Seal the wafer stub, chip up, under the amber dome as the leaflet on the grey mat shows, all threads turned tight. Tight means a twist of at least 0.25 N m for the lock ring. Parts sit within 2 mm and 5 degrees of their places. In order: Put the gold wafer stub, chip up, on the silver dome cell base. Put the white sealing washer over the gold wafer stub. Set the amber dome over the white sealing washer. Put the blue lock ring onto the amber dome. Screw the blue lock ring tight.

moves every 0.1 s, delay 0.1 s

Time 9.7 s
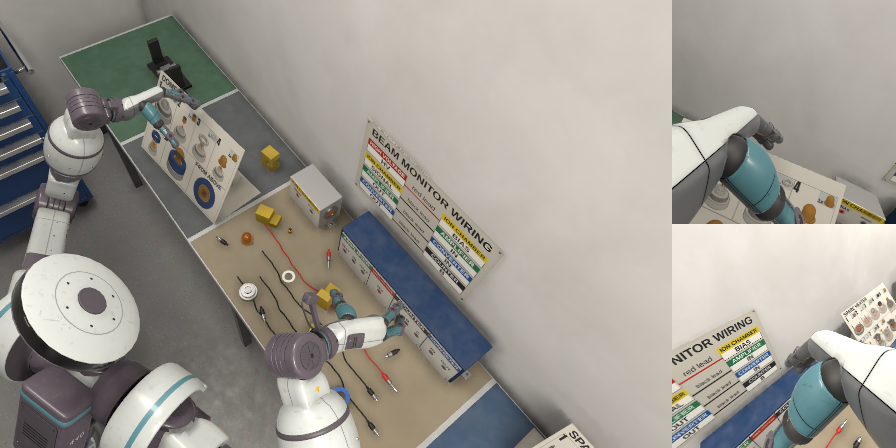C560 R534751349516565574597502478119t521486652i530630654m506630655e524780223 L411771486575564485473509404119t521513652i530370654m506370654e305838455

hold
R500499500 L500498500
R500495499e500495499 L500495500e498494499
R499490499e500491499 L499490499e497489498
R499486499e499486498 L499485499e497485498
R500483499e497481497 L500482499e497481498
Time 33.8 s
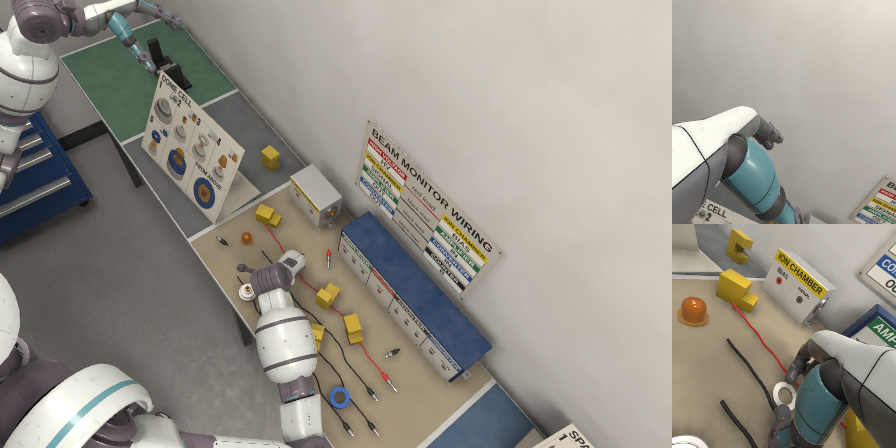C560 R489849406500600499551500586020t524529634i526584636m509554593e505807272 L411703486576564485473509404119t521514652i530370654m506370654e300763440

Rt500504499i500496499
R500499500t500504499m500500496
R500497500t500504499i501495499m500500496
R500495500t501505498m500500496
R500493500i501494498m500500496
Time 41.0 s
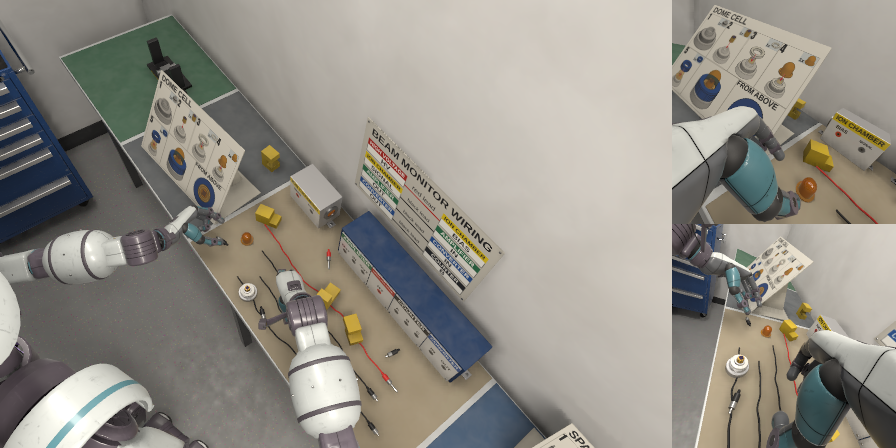C560 R487819375492600503484496599032t524522636i524594639m509554593e523765238 L433831434578562506508500400034t521479654i522405655m509446593e281823388

L526512504
L533516505e532511500
L532518505e531510500
L524517504e524508498
L515518501e516507496
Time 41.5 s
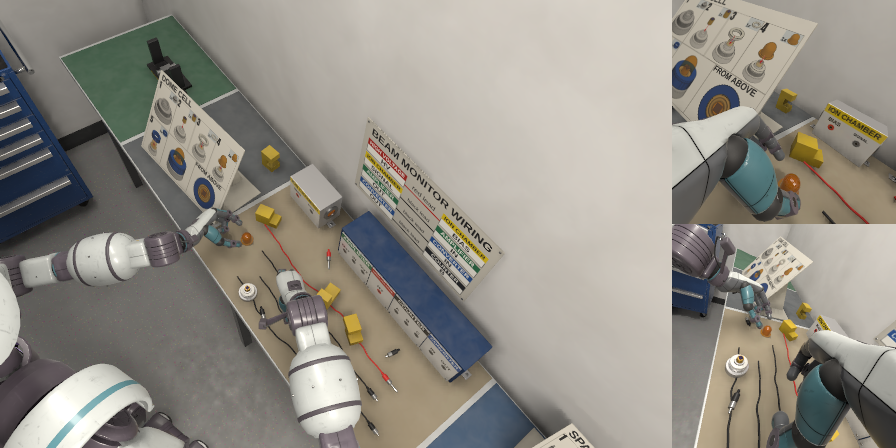C560 R488819375492600502484496599032t524522636i524594639m509554593e523765238 L448839436577563506507500400033t521479654i522405655m509446593e294827388

L510514501
L506514500
L503509499
hold
hold
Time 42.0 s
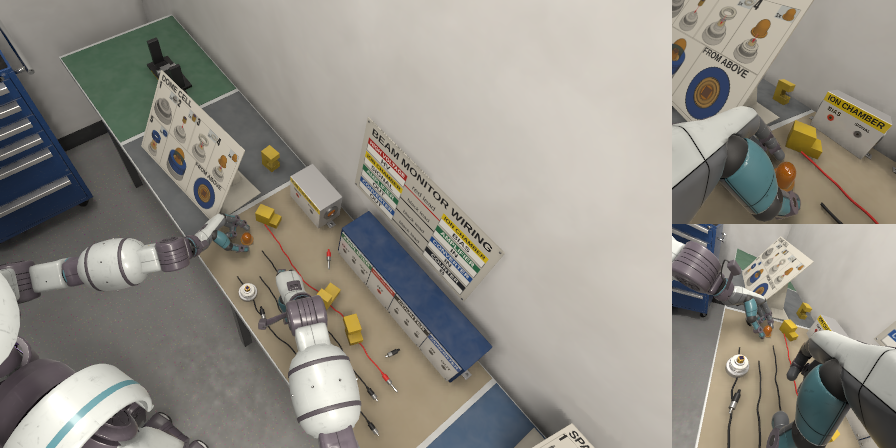C560 R487819375492600502484496599032t524522636i524594639m509554593e523766238 L452845436577563506507500400033t521479654i522405655m509446593e300830386

hold
Lt500494500i500504500
Lt500493500i500506500
Lt500493500i500506500
Lt500494500i501506500
Lt500495500i501506500
Lt500495500i501506500
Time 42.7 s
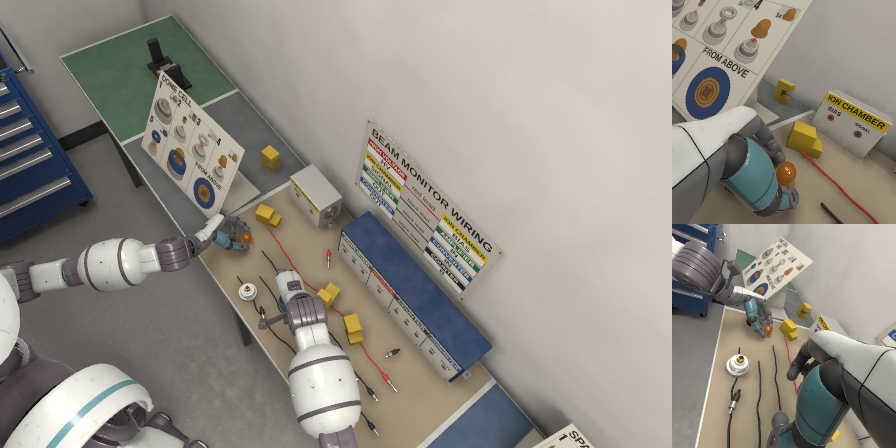C560 R487819375492600502484496599032t524522636i524594639m509554593e523765238 L452845436577563506507500400023t521471654i522411655m509446593e300830385

Lt500495500i500506500
Lt500495500i500506500
Lt500495500i501506500
Lt500496499i501505499m500500499
Lt500491497i501509497m500500496
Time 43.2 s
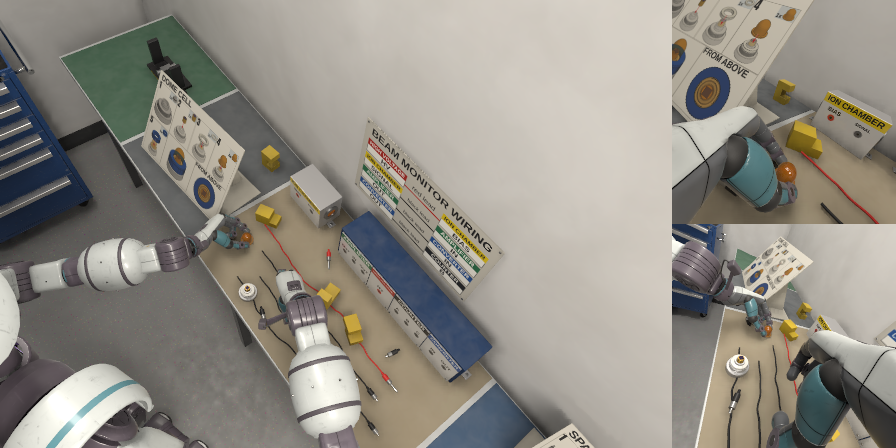C560 R487819375492600502484496599032t524522636i524594639m509554593e523765238 L452845437577563506507500400014t521466654i523418656m509446593e300830385

Lt501487496i502512496
L498494500m500500496
L493484499i502512497m500500496
L490478494500504500500m500500496e487489512
L491479487500509500500m500500496e480484518
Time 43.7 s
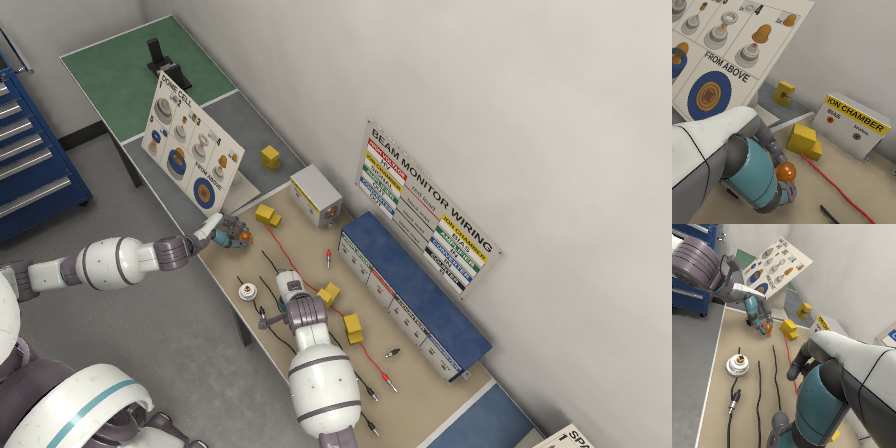C560 R487819375492600503484496599032t524522636i524594639m509554593e523765238 L450842436577563506508500400012t521465653i524419655m509446588e299830386

L494483476500516500500
L497490463499524501500m500500496
L501492455499530500500
L503493452499532500500t502488497m500500496e480461538
L503494456499528500500e489462538
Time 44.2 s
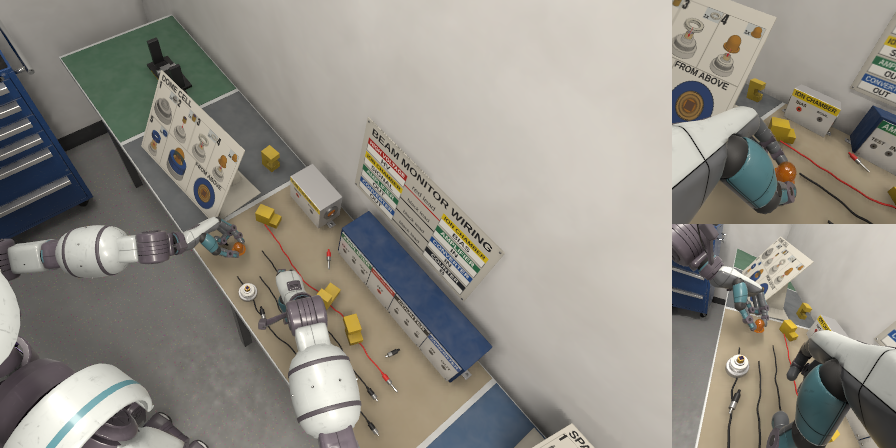C560 R487819375492600503484496599032t524522636i524594639m509554593e523765238 L448834419574564480473500404012t521465653i524419655m509446582e286818398

L503494467499523500500m500499498
L502496479499516500500
hold
L500500498
hold
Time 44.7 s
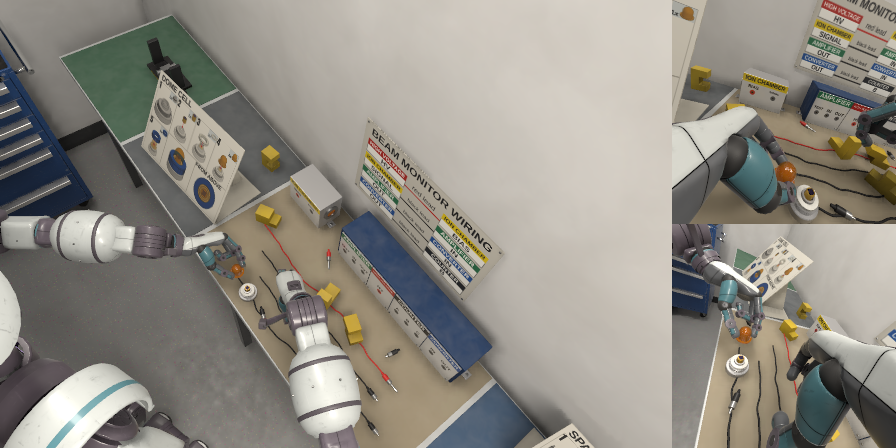C560 R487819375492600502484496599032t524522636i524594639m509554593e523766238 L449832403563564456442500418013t521465653i524418655m509445579e284805411

hold
L505500493
L510500486499501499500
L513500482
L514500481
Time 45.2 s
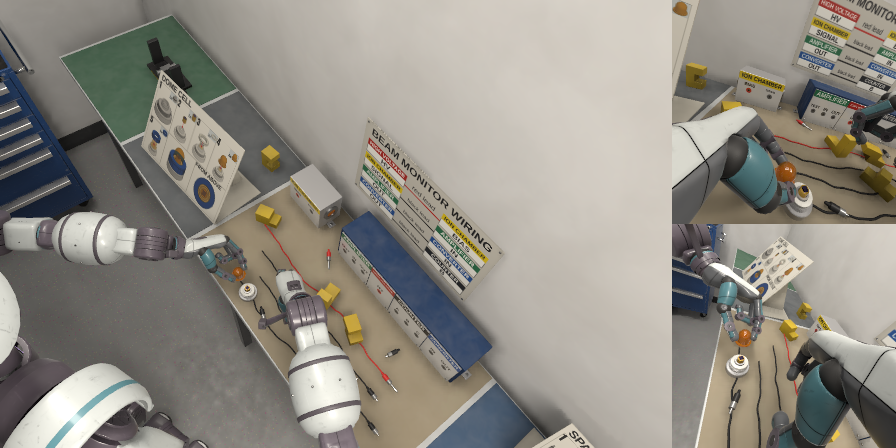C560 R487819375492600502484496599032t524522636i524594639m509554593e523766238 L451832400563563454441500419013t521465653i523418655m509445579e286806410

L513500482
L511501485t503488497
L506504491
L502509497e501502497
L500511499e499501498
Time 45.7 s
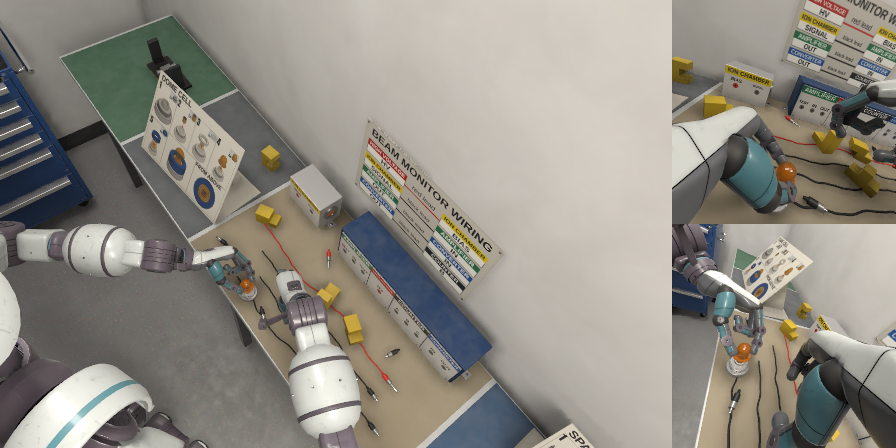C560 R487819375492600502484496599032t524522636i524594639m509554593e523766238 L457832392563563454441500419013t522465653i523418655m509445579e293813406

L500511500
L499511499
L500508500
hold
L500504500
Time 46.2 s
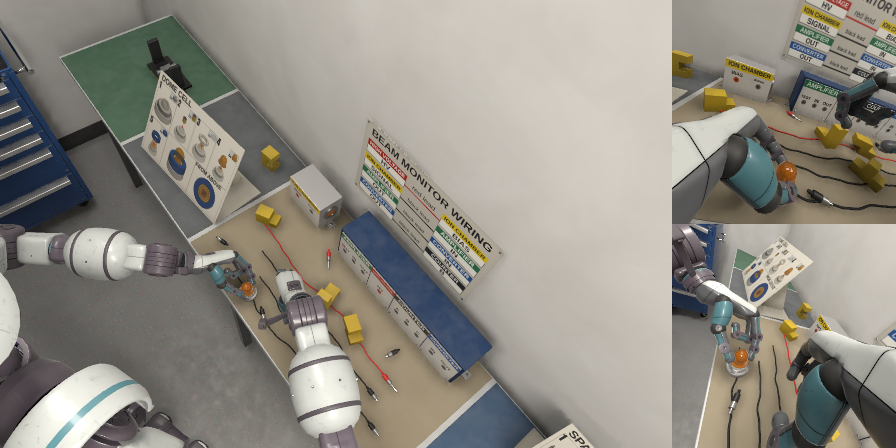C560 R487819375492600503484496599032t524522636i524594639m509554593e523765238 L457837391563563454441500419013t523465653i524419655m509445579e292814405

hold
hold
L500496500
L500489501
L497486506
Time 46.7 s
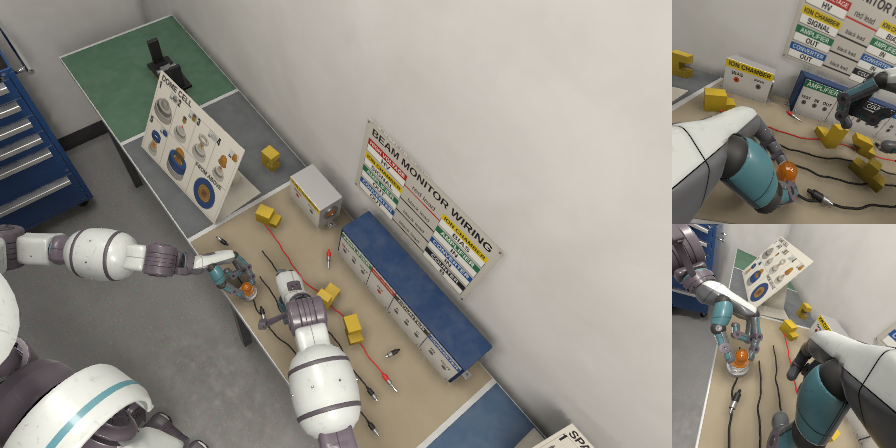C560 R487819375492600502484496599032t524522636i524594639m509554593e523766238 L457837391563563454441500419013t523465653i524419655m509445579e292814405

L493487511
L488492516
L485496520e483482511
L485498520e483482510
L488498517e486485508
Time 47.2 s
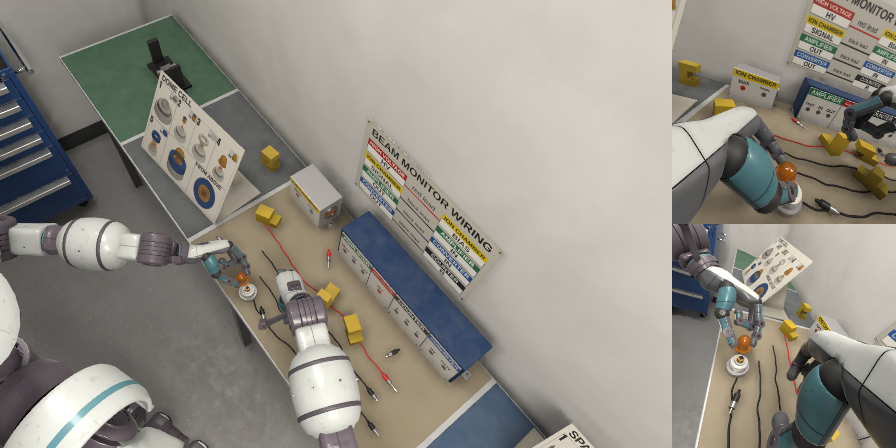C560 R487819375492600503484496599032t524522636i524594639m509554593e523765238 L452832398563563454441500419013t523465653i523418655m509445579e287808409

L493499510e492491504
L498500503e497497501
Le499500500
hold
L501499499
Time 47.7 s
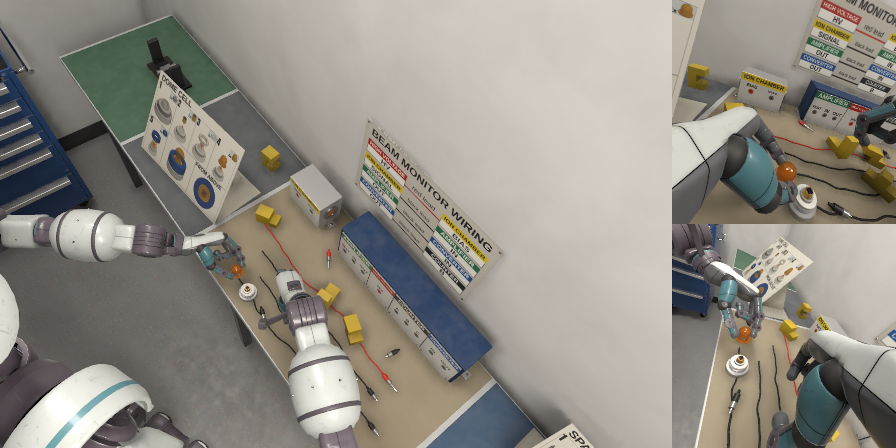C560 R487819375492600502484496599032t524522636i524594639m509554593e523765238 L449831403563563454441500419013t522465653i523418655m509445579e284804411

L505499494
L510500487
L513501483
L514500482
L513500483500499500500e514513493
